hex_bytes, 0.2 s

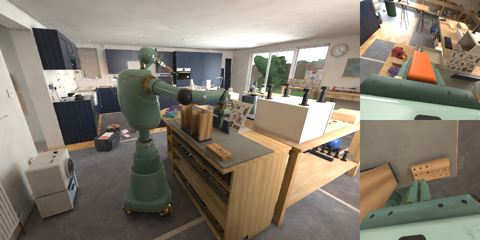R 278 372 984, 1 100 0, 42 -1 -91, 6. L -144 -5 1893, 78 48 40, 44 2 -90, 42. Base. Camera 1431, 0 32 95, 100 1 0

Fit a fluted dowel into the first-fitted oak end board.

81C6705CA800800800FFF800800800800800800B60800800800
